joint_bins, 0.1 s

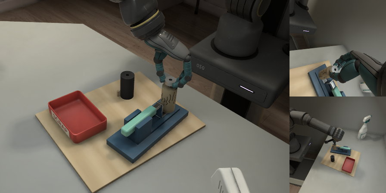R joints 6 31 -1 76 33 92 -122, 478 42 873, 0 -1 -100, -35 94 0, 16, tips 13 24 104, 20 54 105, 5 52 105. Torso joints 391. Camera 918 315 1259, -61 -46 -65, -64 76 6

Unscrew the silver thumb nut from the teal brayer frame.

128 128 128 128 128 128 128 4 127 126 129 128 129 128 128 129 128 128
